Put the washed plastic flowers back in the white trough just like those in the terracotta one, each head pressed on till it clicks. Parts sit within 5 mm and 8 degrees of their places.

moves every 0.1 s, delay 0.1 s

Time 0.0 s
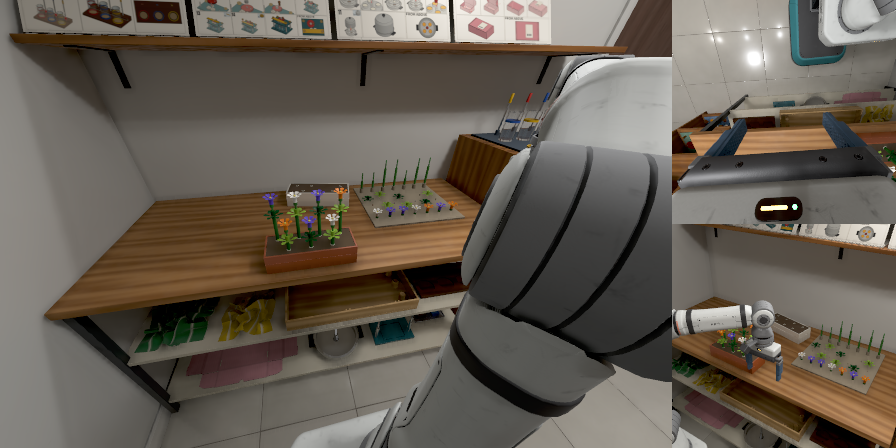C535 R586567345499600500402499479110e528523274

hold
R500498500
R500495500e500495500
R500490500e500489500
R500484500e500483500
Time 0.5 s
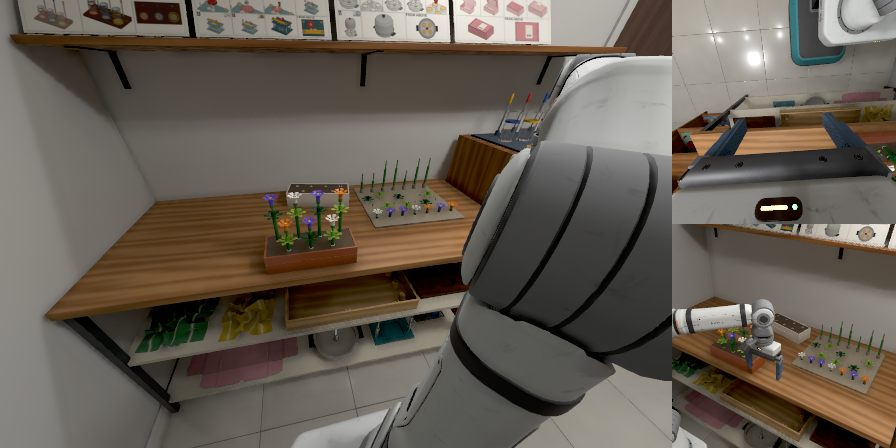C535 R586567345499600500402499479110e528524274

R500479500e500480500
R500475500e500478500
R500473500e501478501
R500475500e500478500
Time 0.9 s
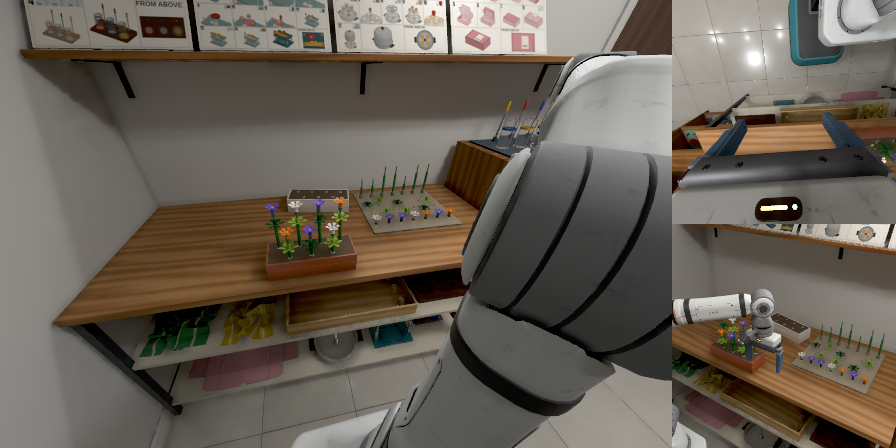C535 R586566345499600500402499479110e528524274

R500478500e500478500
R500479500e500478500
R500478500e500478500
R500477500e500478500
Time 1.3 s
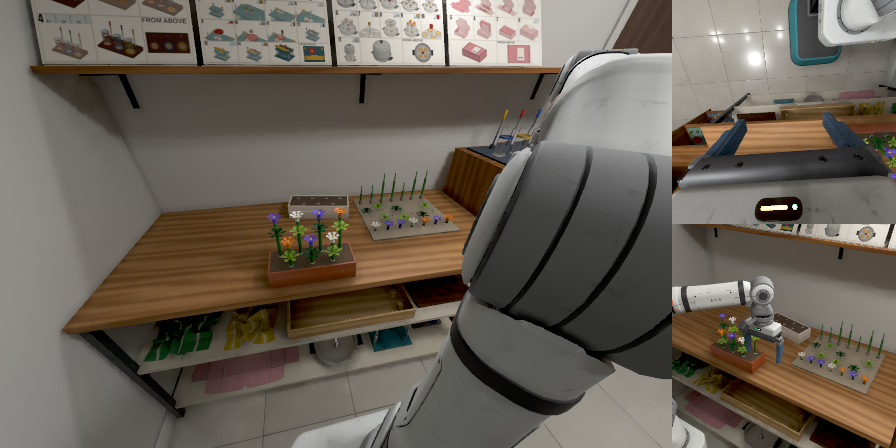C535 R586565345499600500402499479110e528524274

R500477500e500478500
R500479500e500478500
R500479500e500478500
R500478500e500478500
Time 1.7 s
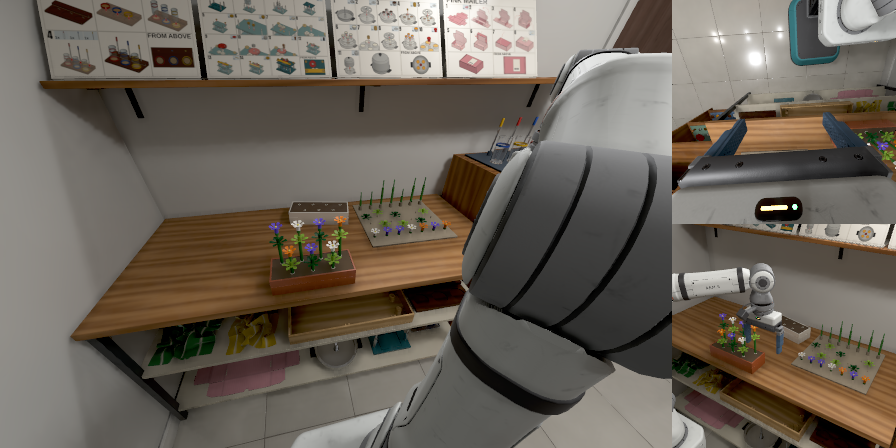C535 R586565345499600500402499479110e528524274

R500477500e500478500
R500478500e500478500
R500479500e500478500
R500479500e500478500
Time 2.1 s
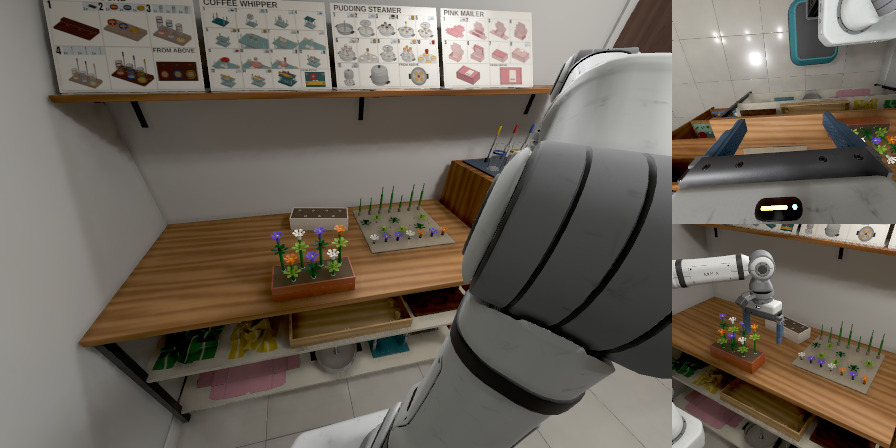C535 R586565345499600500402499479110e528524274

R500478500e500478500
R500478500e500478500
R500478500e500478500
R500479500e500478500
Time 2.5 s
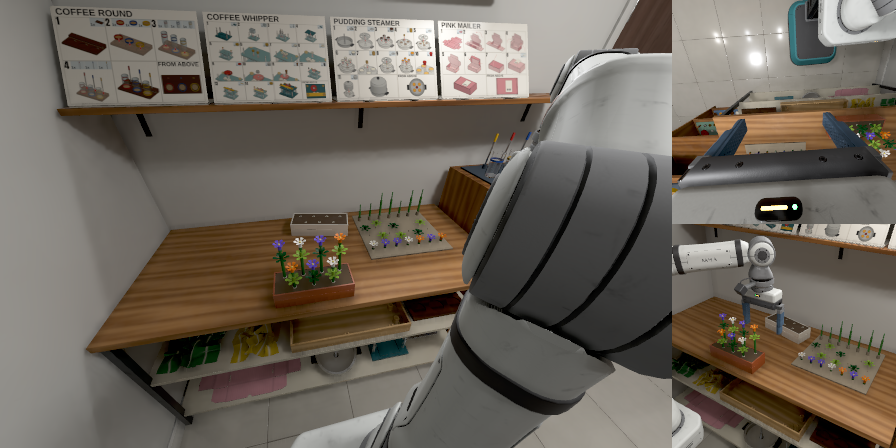C535 R586565345499600500402499479110e528524274

R500482500e499478499
R500487500e499481499
R500493500e499489499
hold
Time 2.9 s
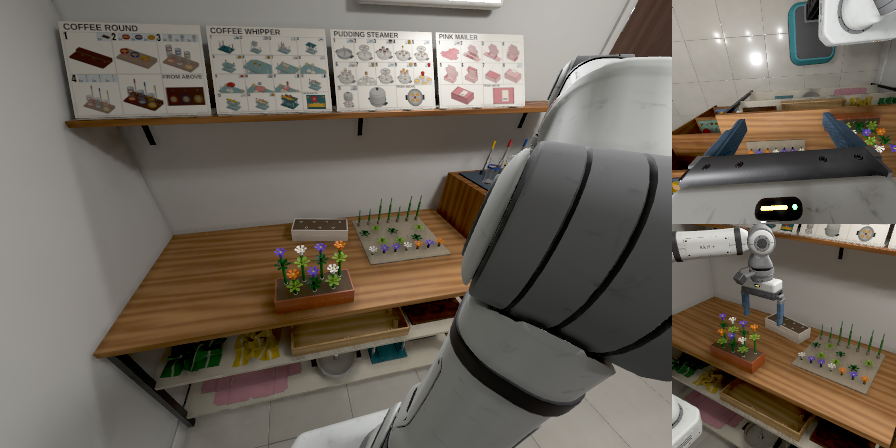C535 R586567345499600500402499479110e528524274

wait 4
R500499500 B500500498
B500500492
B500500483
B500500469
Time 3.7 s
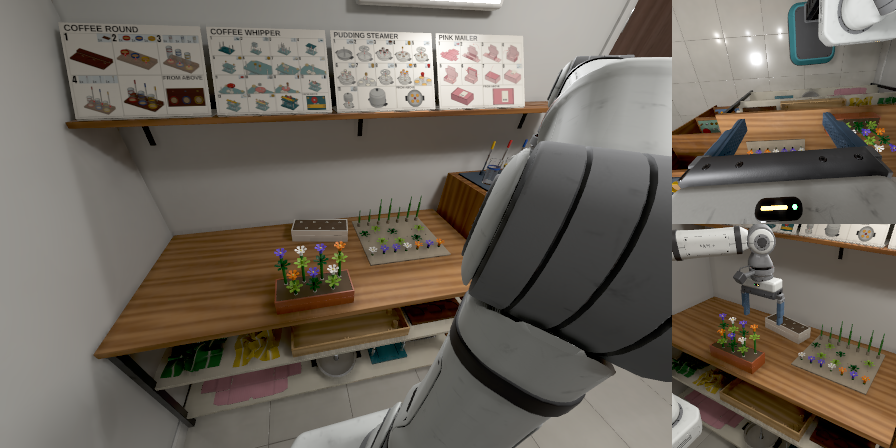C535 R586567345499600500402499479110e528523274

R501500499 B500500456
R501500499 B500500443
B500500433
B500500421
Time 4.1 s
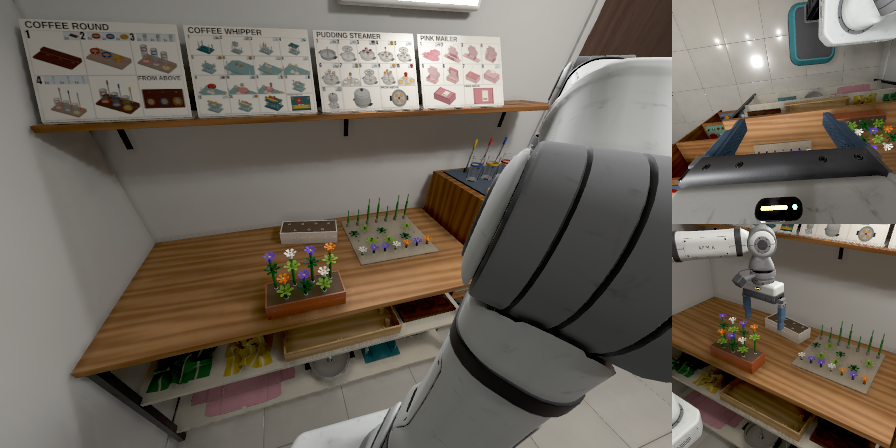C535 R586567345499600500402499479110e528523274

R501500500 B500500409
B500500399
B501499391
R500500500500501500500 B501499383
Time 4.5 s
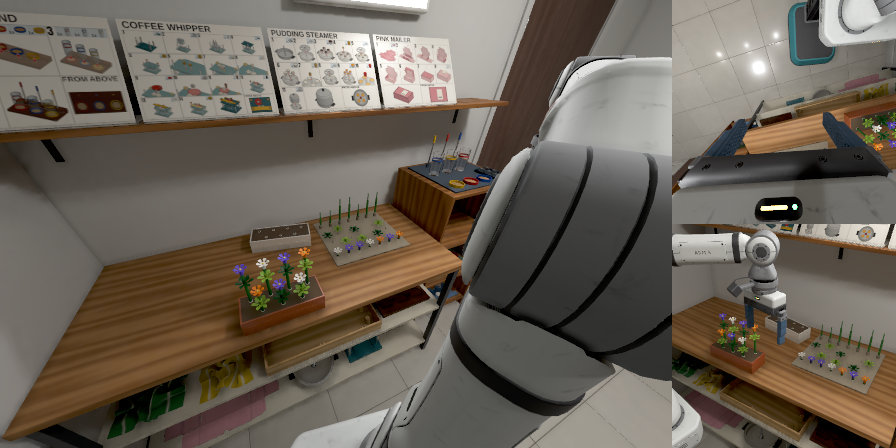C535 R586567345499600500402499479110e528523274

R501500500 B500500379
B500500376
B501498377
B501498376
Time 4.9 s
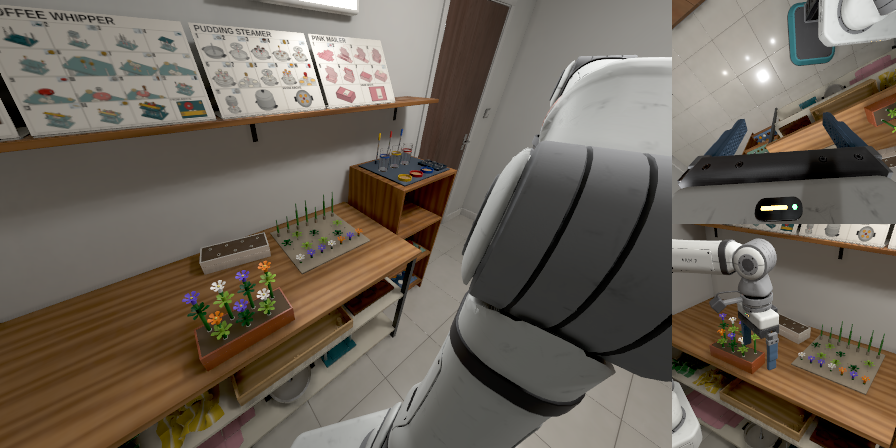C535 R586567345499600500402499480110e529523274

B498501381
B499499386
B502495395
B499498405
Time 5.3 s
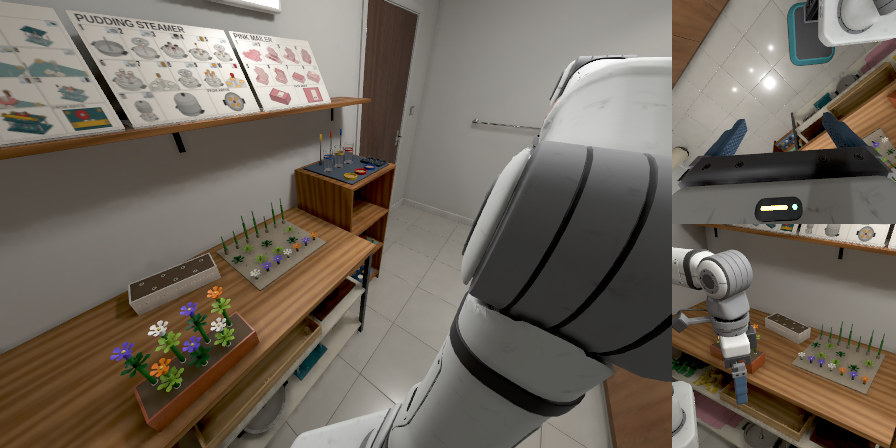C534 R587567345499600500402499480110e530523275

B497501413
B500497425
R503502506 B500496433
B499499446
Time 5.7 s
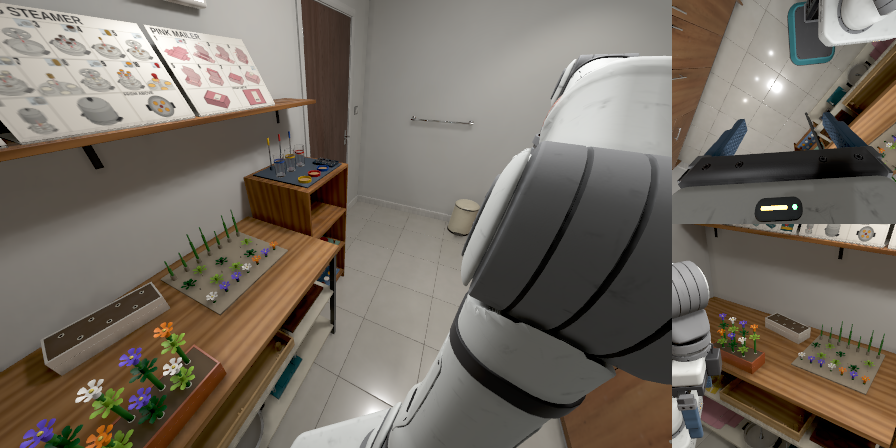C534 R587566345500600501402500480110e529523275

R494497495 B500499452
B501497464
R503503505499499500500 B500498477
R499500500500499500500 B503498487
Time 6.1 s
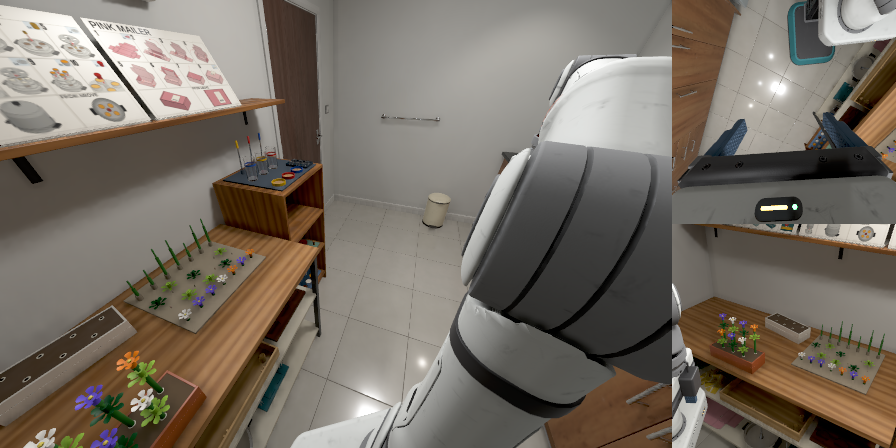C535 R586567345499600500402499480110e528523274

R497497497 B512498492
B524498496
B534499504
B540501509
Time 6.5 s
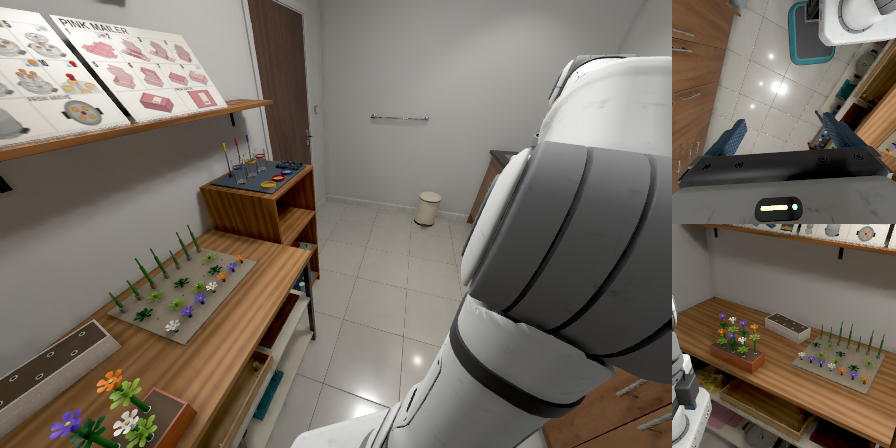C535 R586567345499600500402499479110e527523274

B542501509
B540501509
B533502509
B523502509
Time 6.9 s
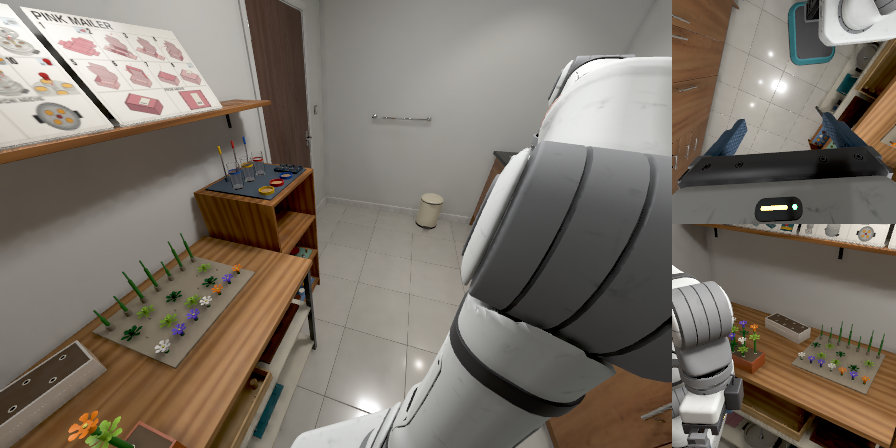C535 R586567345499600500402499479110e528523273

B511502510
B505502513
B504502519
R499500500 B506502528
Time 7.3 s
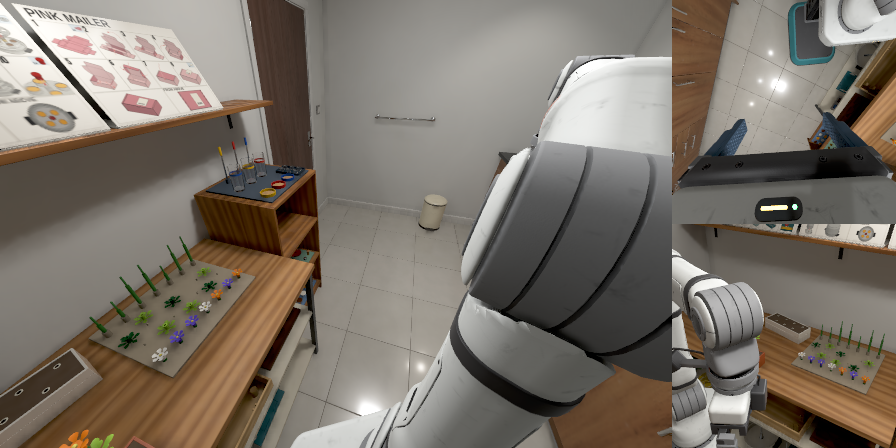C535 R586567345499600500402499479110e528523274

B509502539
R499500501 B512502552
R499500501 B514503564
B516503576
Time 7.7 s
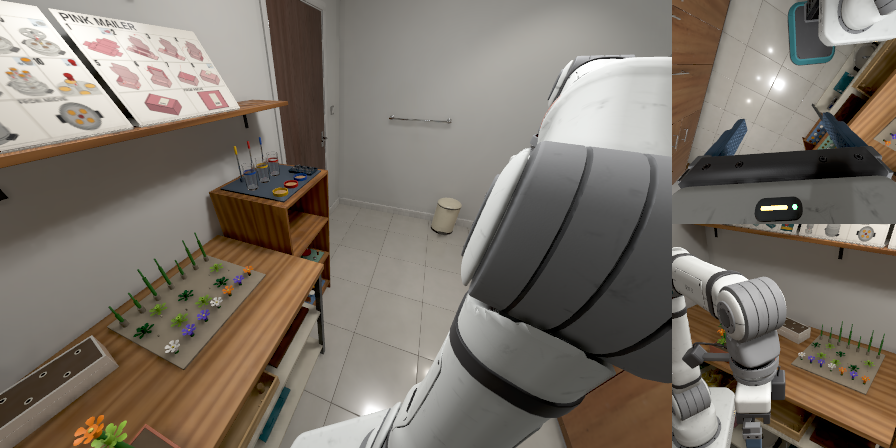C535 R586567345499600500402499479110e528523274

R500500500 B518503586
B521504595
B522504603
R500500500 B523504611
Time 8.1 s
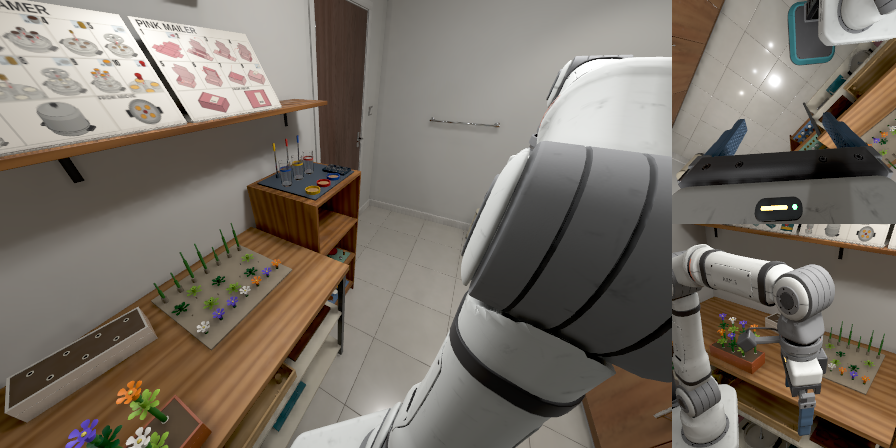C535 R586567345499600500402499479110e528523274

R501500499500499500500 B525506615
B525506613
B523503609
B524505610
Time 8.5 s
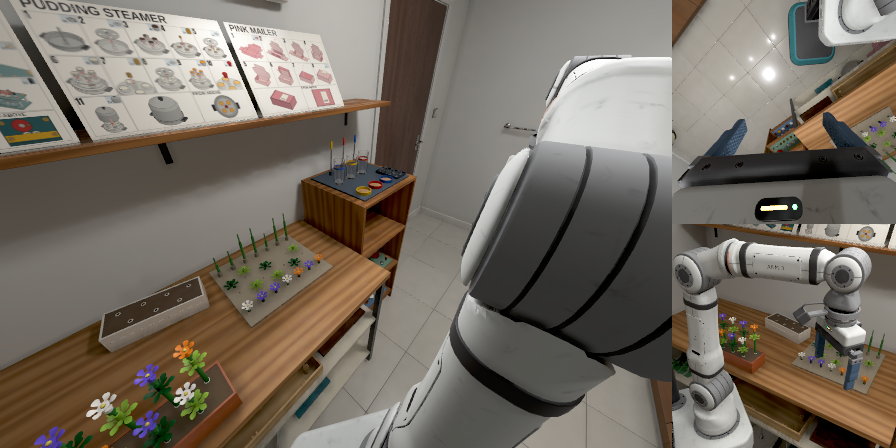C535 R586567345500600500402500478110e530523272

B527510596
B523504582
B520502581
R509500494 B519507572
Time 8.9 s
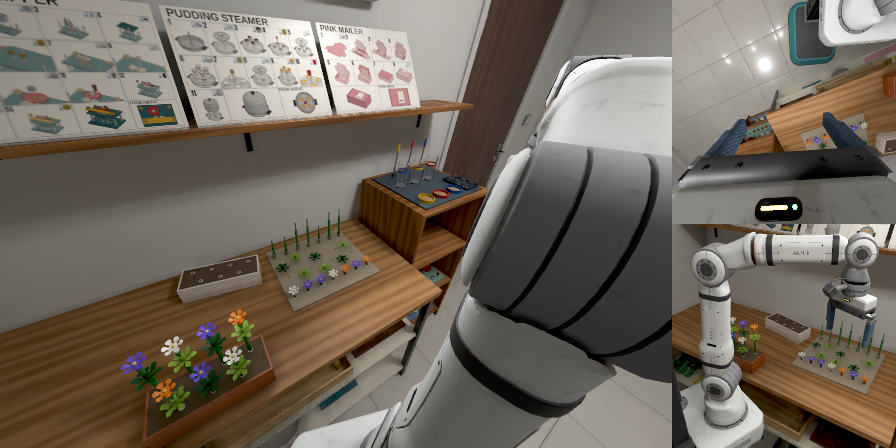C535 R586567345500600500402500478110e530523272

B515507562
B511504560
B512509550
R497501502500501500500 B511511537
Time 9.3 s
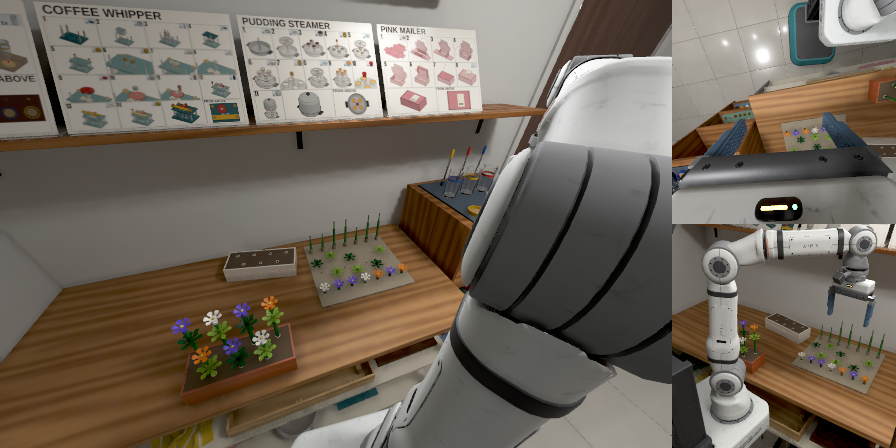C535 R585567345499600500402499478110e527523274

R494500503 B507508529
B505509523
B502510513
R497499501
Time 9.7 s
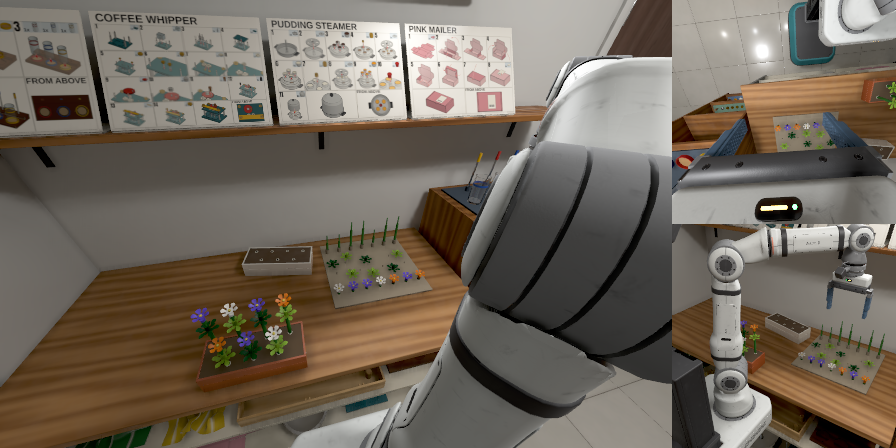C535 R585567345499600500402499479110e527523274

hold
hold
hold
hold
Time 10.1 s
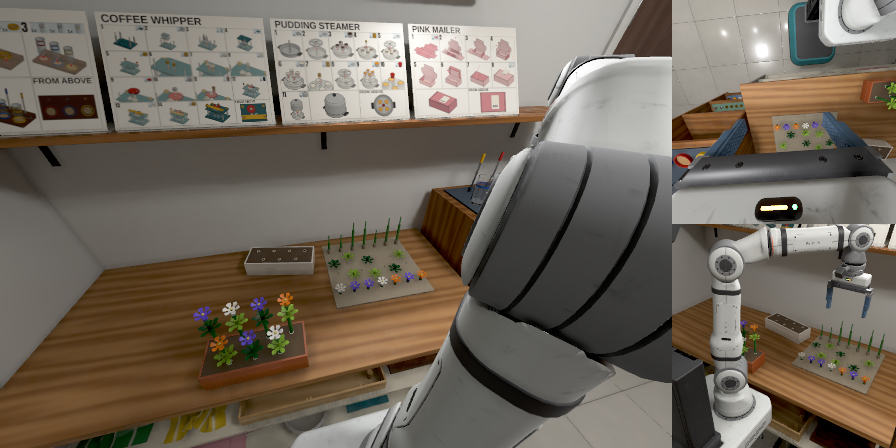C535 R586567345499600500402499479110e528523274

hold
hold
hold
hold
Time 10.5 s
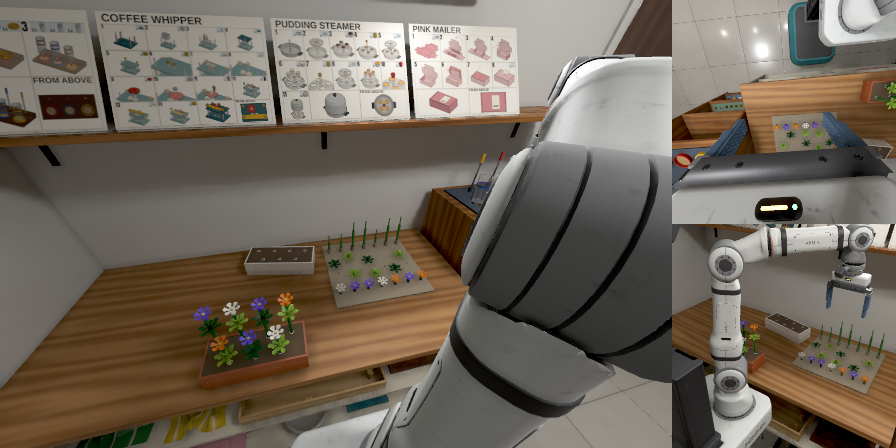C535 R586567345499600500402499479110e528523274

hold
R497504504 B500500500
R493509511500500500460
R488518521501500500460
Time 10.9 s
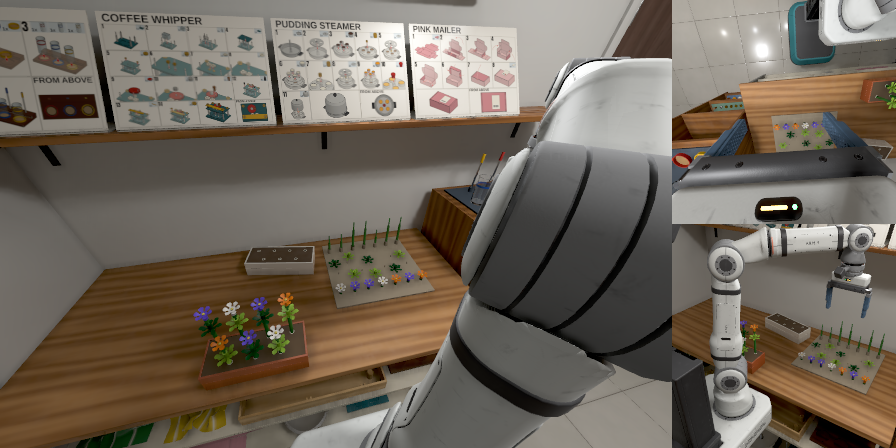C535 R585568346499600500402499479110e528523274

R483525529502499500460
R479531535503499501460
R477532538504498501460
R478533539504498501460
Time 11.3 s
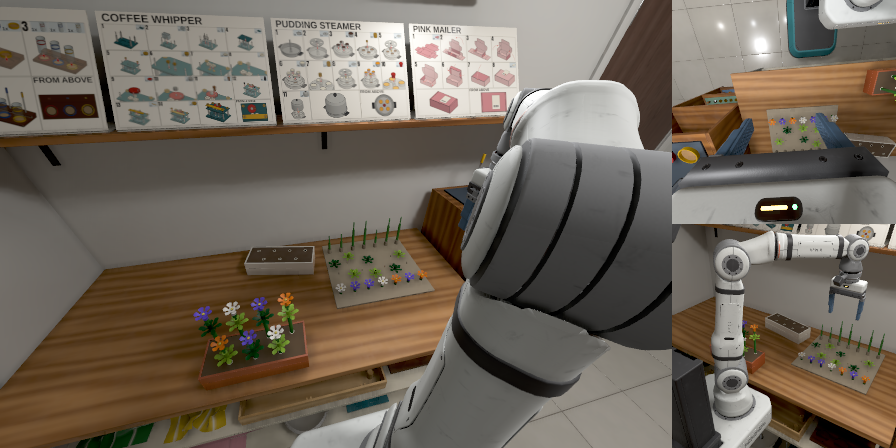C535 R578579358499600503402499478085e529523277

R477533538505498501460
R477533538506498501460
R477533538506498501463
R477533539506498502500
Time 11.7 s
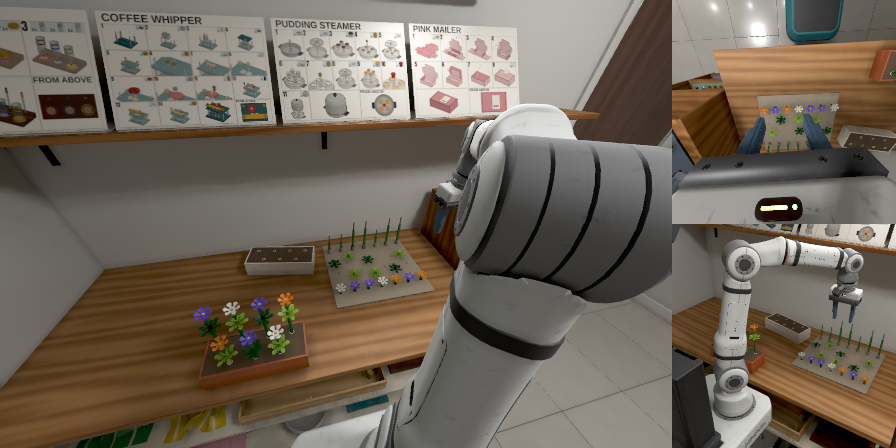C535 R568593374498600509403500475049e531524283

R477533540506497502500
R477533539506497502500
R477533539506498501500
R477533539506498501500
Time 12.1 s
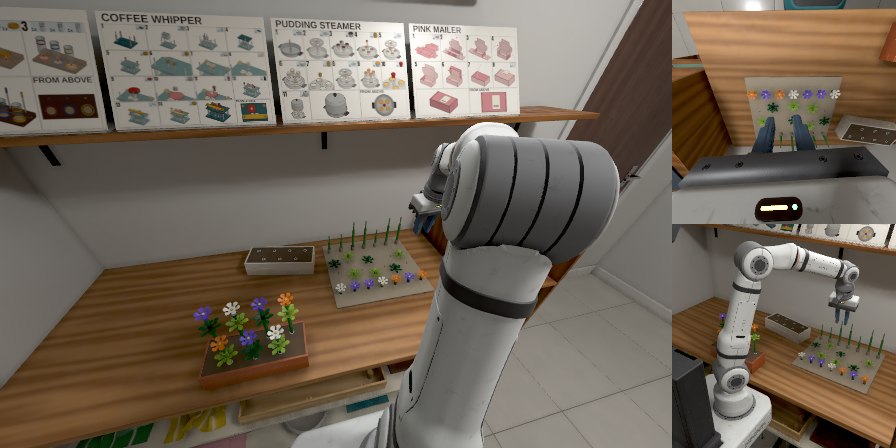C535 R559607390495599516404500472026e533526293

R477532539507498502500
R477532539507498502500
R477533538506498502500
R477533539505498501500
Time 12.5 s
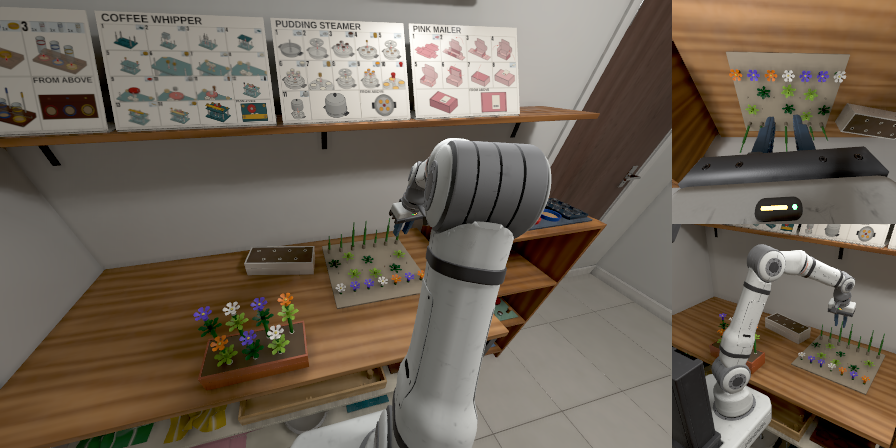C535 R549621406493597524405501469026e533530306

R477532539505498501500
R478532539505498501500
R479531538504498502500
R481528535503499501500
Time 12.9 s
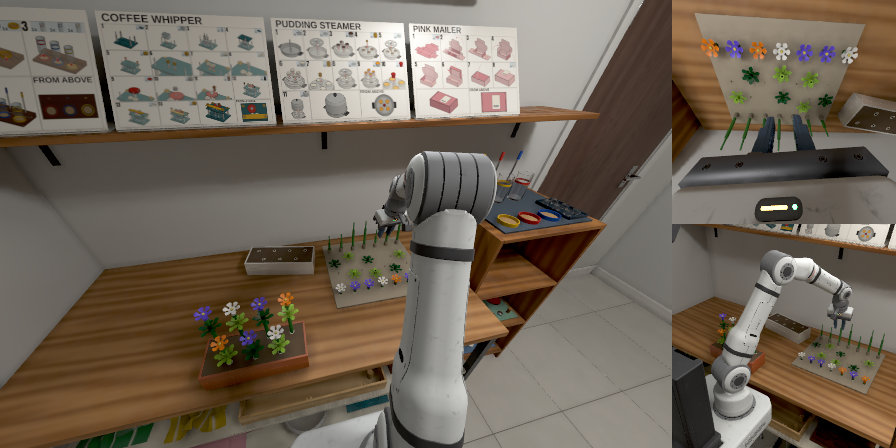C535 R539634422491595530406501467026e532537320

R484523529503499501500
R489515519
R495508511
R498503505
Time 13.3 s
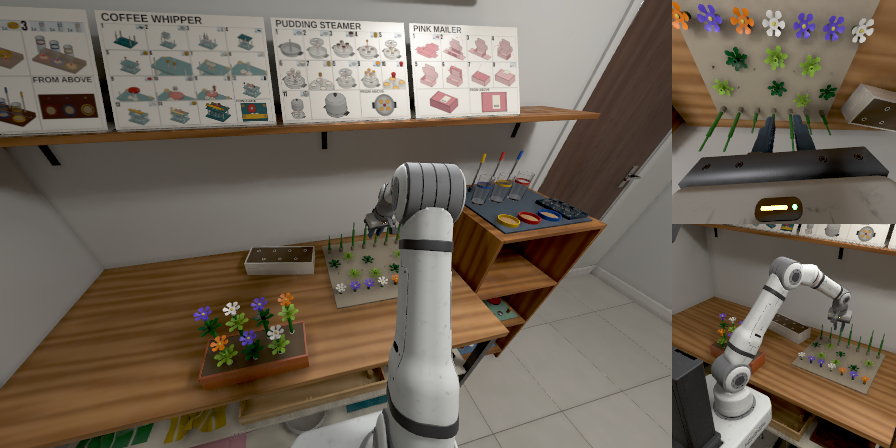C535 R534643433489594532406501466026e531544331

R499502502
R499501501
R500500501
hold
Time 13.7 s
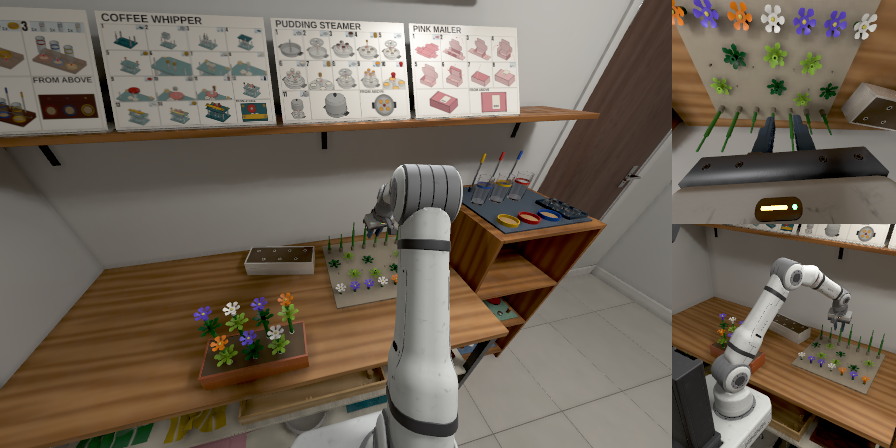C535 R533644434489594532406501466026e531546332

hold
hold
R499504504
R497509511
R494518521503497501500
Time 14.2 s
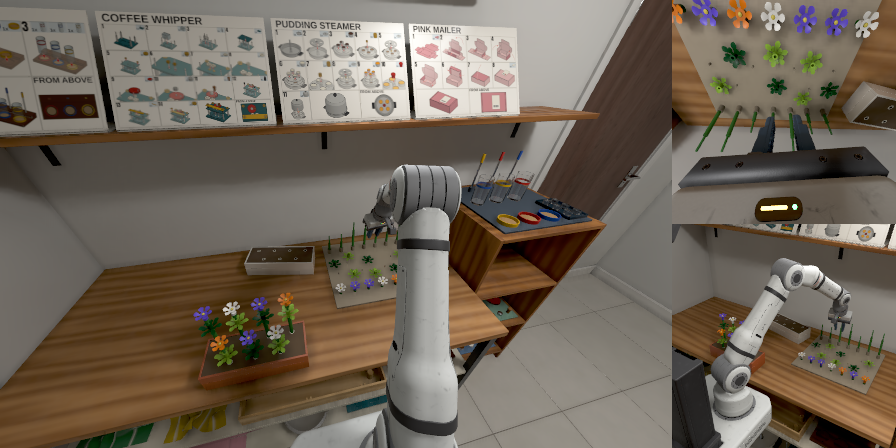C535 R533645435489594532406501466026e531546333

R491523528507494503500
R490524529511492504500
R490521529513491506500
R489520529513490506500
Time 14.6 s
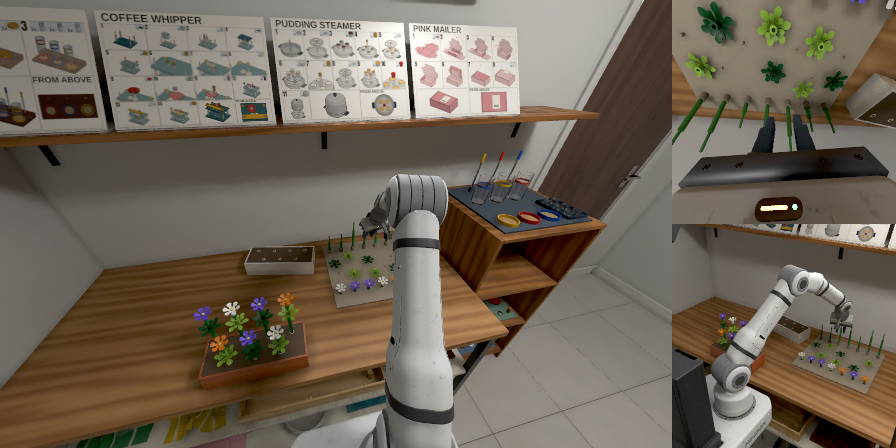C535 R529654446482589541409501458026e531553341

R487519531513490506500
R485517531510493505500
R485514528506496504500
R488509520503498502500
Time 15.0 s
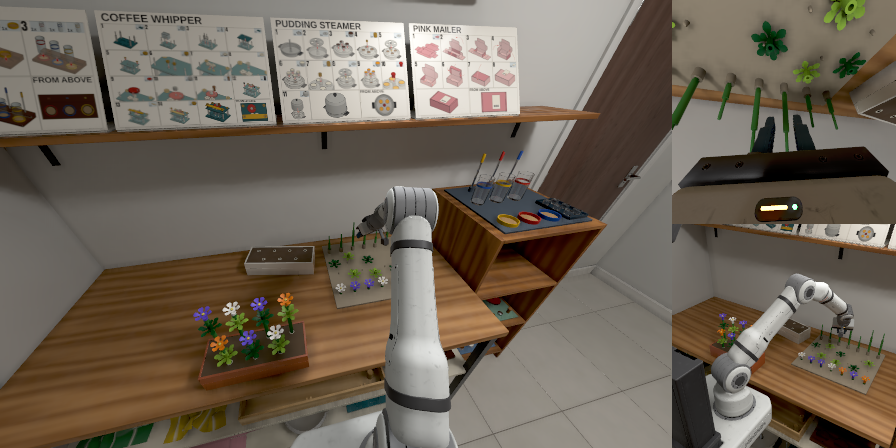C535 R524662458470581551415501448026e533563349

R493505512502499501500
R497501506
R499501503
hold
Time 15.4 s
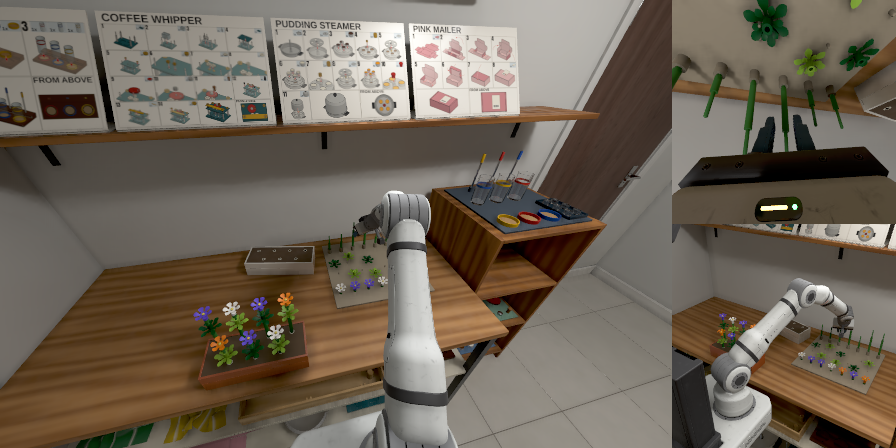C535 R521664463468579552415501447026e532569353

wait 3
R500500500
R499501501
R497503503
R495504506
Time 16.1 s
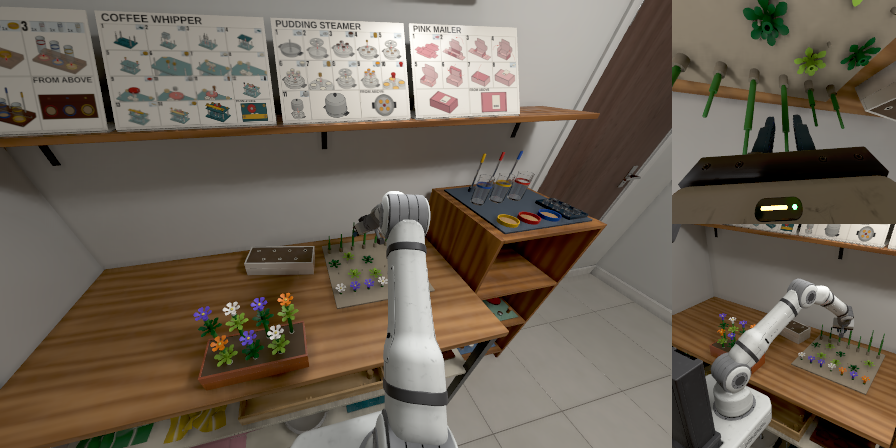C535 R521664464468579552415501447026e532569354

R493506510
R492506513500499501500
R491505512
R493503510500500500500
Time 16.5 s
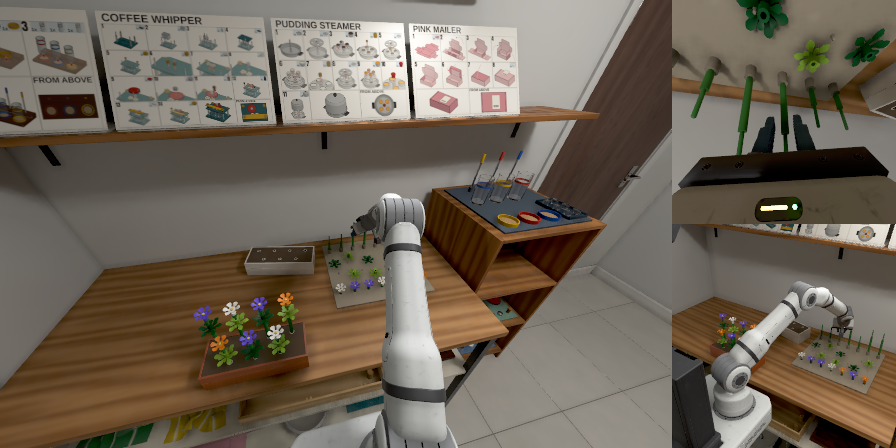C535 R518666467468579552415501447026e531574357

R495501507
hold
R500500501
hold
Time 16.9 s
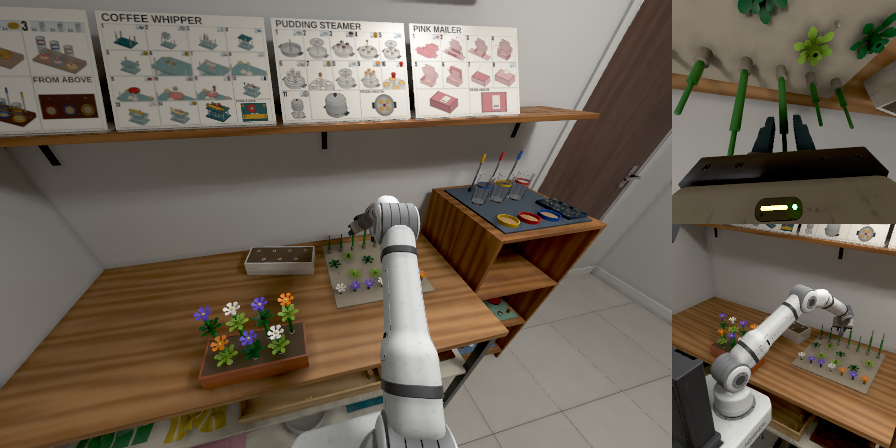C535 R516668471467579552416500446026e529577358

R500499500500500500474
hold
hold
hold
hold
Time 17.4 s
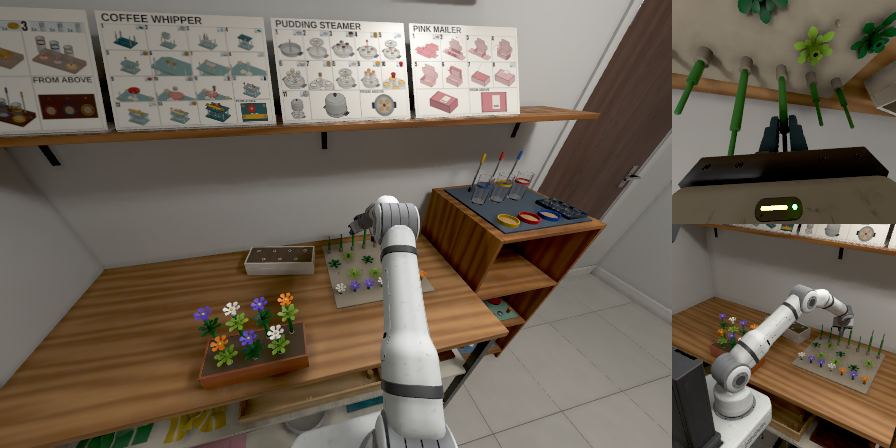C535 R516667471467579552416500446012e529577358

hold
hold
hold
R500493500
R500484500
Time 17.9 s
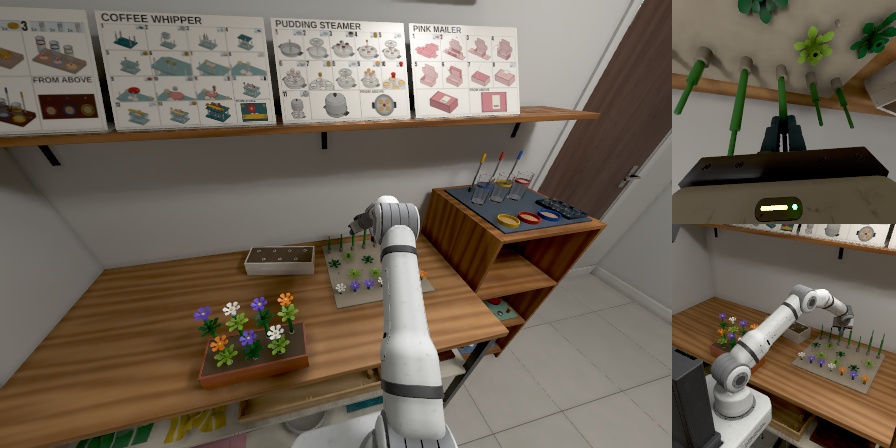C535 R516667471467579551416500446011e529577358

R500469499
R497459497
R489458492
R478466486
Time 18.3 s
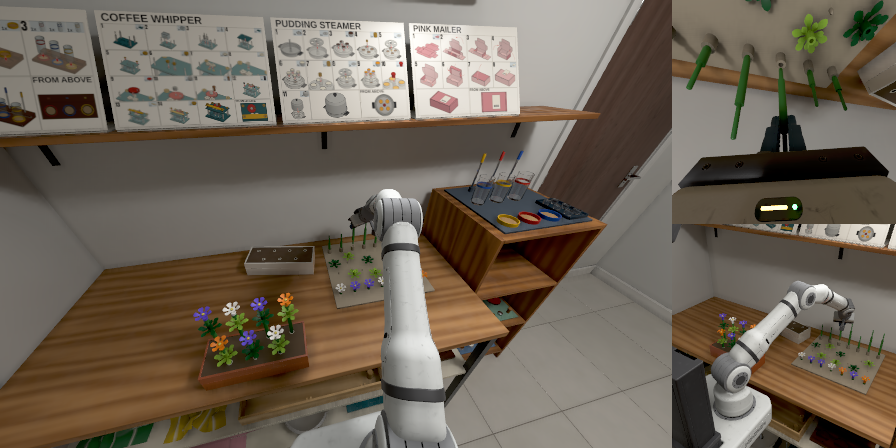C535 R515656470467579552416500446011e529572355

R466478480
R456487476
R450493477
R448494482
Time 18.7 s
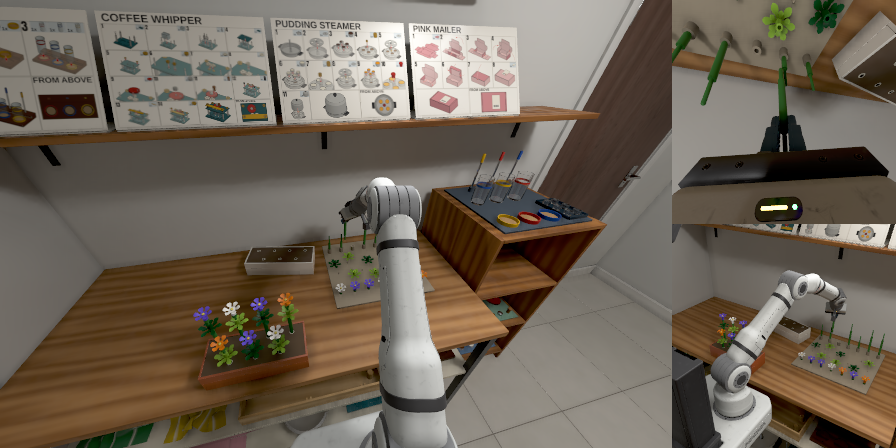C535 R502646463467579552416500446011e523561348

R447495486
R447495489
R446494491
R445494492
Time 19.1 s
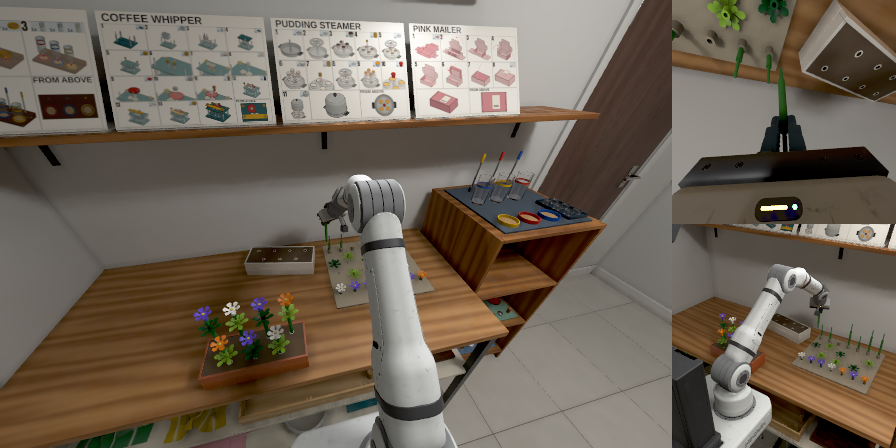C535 R481644457468579552416500446011e512557343

R445494494
R445494495
R445494496
R445495497
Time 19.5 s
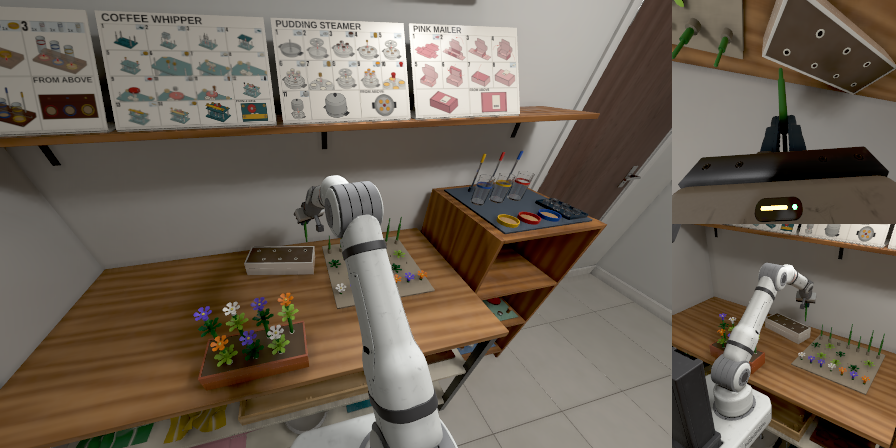C535 R458641454468579551416500446011e502558342

R445495498
R445495498
R445496498500499501500
R445497499
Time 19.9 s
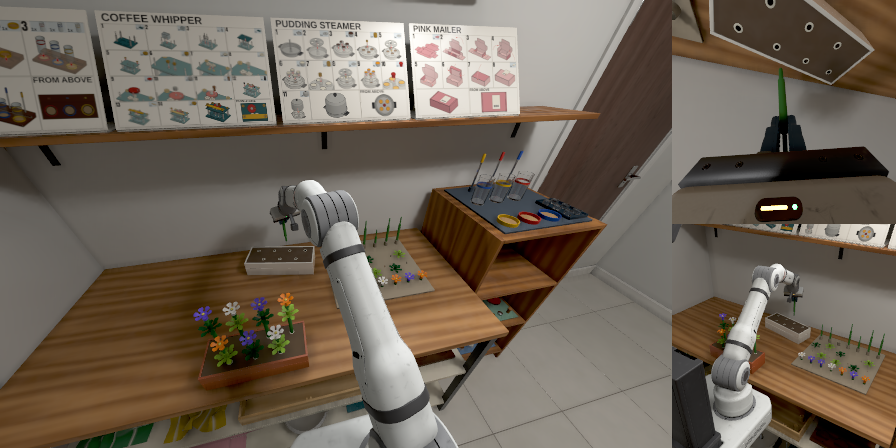C535 R437640453468580551416500446011e490564342

R446502499
R448507499
R457515499
R470521499
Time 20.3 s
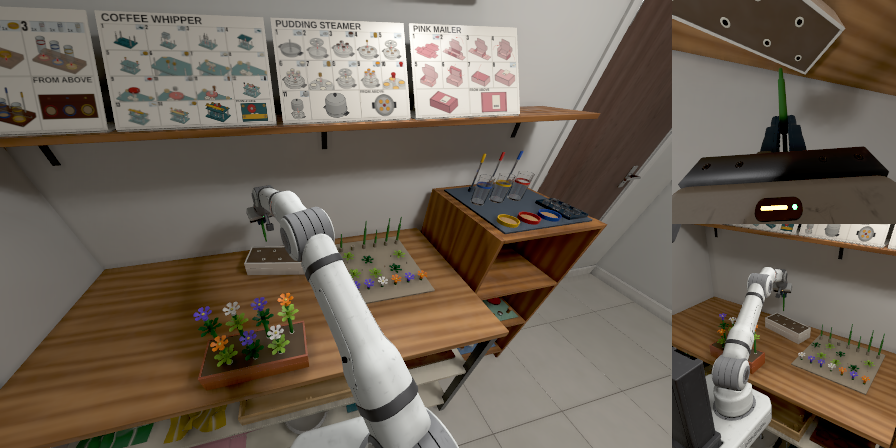C535 R412640453467580551416500446011e478575345

R484518500
R494511500
R499505500
R501504499
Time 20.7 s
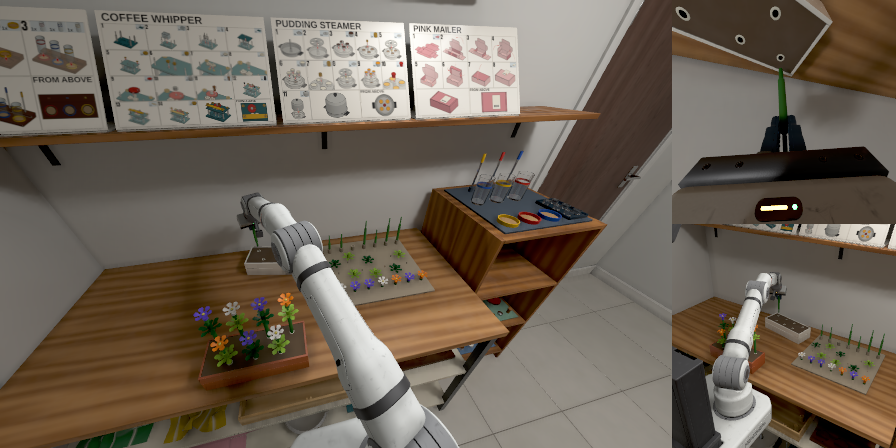C535 R403647453467579551416500446011e473584346

hold
R500501500
R500500500
hold
